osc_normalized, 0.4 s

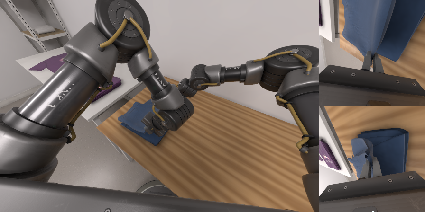R 587 2 245, 26 44 -86, -39 -77 -51, 7. L 409 94 244, 26 44 -86, -39 -77 -51, 8. Base. Head 5 48. Camera 129 7 736, 67 6 -74, 9 -100 0

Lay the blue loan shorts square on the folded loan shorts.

[-0.067, -0.136, -0.162, -0.041, 0.024, 0.000, 0.93, -0.064, -0.129, -0.166, -0.030, 0.007, 0.002, 0.86, 0.000, 0.000, 0.000, 0.000, 0.000]
